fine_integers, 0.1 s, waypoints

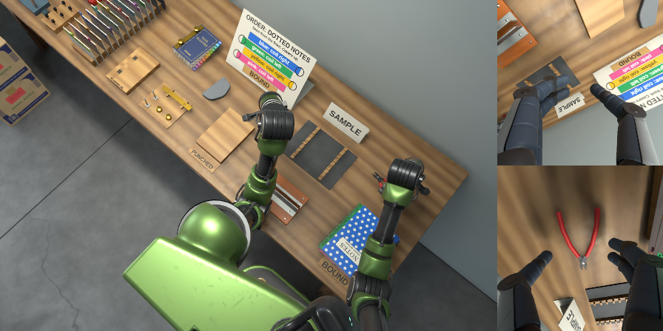R 633 -15 62, 0 0 -100, -99 16 0, 84, tips 0 -51 146, 12 50 147, -12 50 147. L 490 390 228, 26 9 -96, 55 80 23, 29, tips 0 24 145, 12 -23 146, -12 -23 147. Base. Camera 22 69 1336, 26 23 -94, 66 -75 -1
63295,-1507,6239,20352,-23895,63,8375,0,-5130,14569,1151,4952,14666,-1152,4960,14682,48982,38982,22802,8924,27723,2477,2948,0,2373,14548,1152,-2274,14647,-1152,-2296,14679,0,0,0

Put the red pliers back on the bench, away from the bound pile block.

63300,-1506,4705,20351,-23892,65,8409,0,-5043,14568,1151,4870,14665,-1152,4953,14676,48991,39010,22759,8922,27722,2484,2960,0,2399,14554,1152,-2267,14630,-1152,-2345,14644,-3,27,-4
